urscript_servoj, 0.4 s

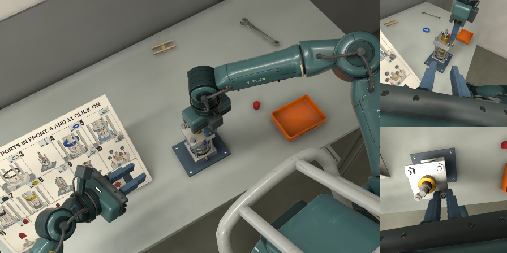R joints 116 16 -111 89 -65 78 60, 466 -36 155, 0 0 -100, 10 -100 0, 12. L joints 87 81 -81 121 -49 44 -45, 422 180 223, 30 -83 -47, -94 -34 0, 28. Torso joints 338. Base. Camera 43 138 1019, 46 -14 -88, -47 -88 -11
servoj([2.0162, 0.2818, -1.9418, 1.5522, -1.1298, 1.3596, 1.0427]) # right
rq_move(227) # right
servoj([1.5105, 1.4069, -1.4054, 2.1153, -0.8524, 0.7684, -0.7786]) # left
rq_move(189) # left
set_torso([0.338])
set_base([0.000, 0.000, 0.0000])

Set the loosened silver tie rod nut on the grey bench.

servoj([1.9259, 0.3070, -1.8198, 1.5494, -1.2253, 1.4448, 0.1153]) # right
rq_move(254) # right
servoj([1.5098, 1.4077, -1.4053, 2.1149, -0.8509, 0.7685, -0.7806]) # left
set_base([0.000, 0.000, 0.0002])
